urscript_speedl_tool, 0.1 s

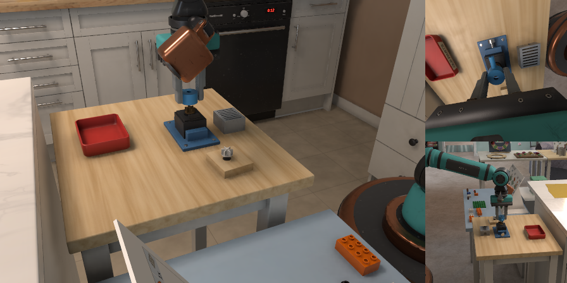R -45 287 698, -1 100 0, 92 0 40, 33. Camera 378, 0 49 87, 100 -1 0

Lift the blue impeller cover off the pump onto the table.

speedl(in_tool([-0.078, -0.138, 0.035, 0.00, 0.00, 0.00]), a=5)
rq_move(213)
